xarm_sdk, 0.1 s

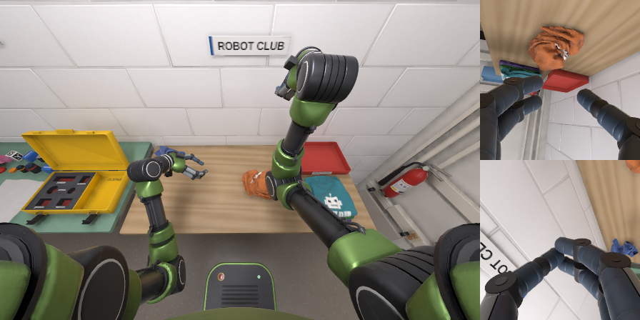R 587 -131 602, 66 16 -73, -73 35 -58, 0, tips 0 -5 145, 12 4 146, -12 4 147. L 512 169 281, 23 -70 -68, 95 32 -1, 35, tips 0 27 146, 12 -25 147, -12 -26 146. Base. Head 0 52. Camera 109 1 856, 61 0 -79, 0 -100 0
right.set_servo_cartesian([587.1, -131.1, 601.6, -141.4, 20.7, -99.9])
right.set_gripper_position(0)
right.move_thumb(0.0, -4.6, 144.7)
right.move_index(11.5, 3.5, 146.2)
right.move_middle(-11.5, 3.7, 146.6)
left.set_servo_cartesian([511.9, 168.7, 281.2, -179.1, 47.1, 109.3])
left.set_gripper_position(235)
left.move_thumb(0.0, 26.5, 145.7)
left.move_index(11.5, -25.3, 146.6)
left.move_middle(-11.5, -25.6, 146.4)
base.move(0.0, 0.0, 0.0)
head.move(0.1, 52.0)

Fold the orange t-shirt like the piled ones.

right.set_servo_cartesian([584.5, -136.4, 586.8, -142.5, 20.4, -100.3])
right.set_gripper_position(21)
right.move_thumb(0.0, -13.6, 145.8)
right.move_index(11.5, 13.5, 147.2)
right.move_middle(-11.5, 13.7, 147.6)
left.set_servo_cartesian([511.9, 168.8, 281.2, -179.1, 47.1, 109.3])
left.set_gripper_position(239)
left.move_thumb(0.0, 26.8, 145.8)
left.move_index(11.5, -25.7, 146.6)
left.move_middle(-11.5, -26.0, 146.4)
head.move(0.1, 52.1)
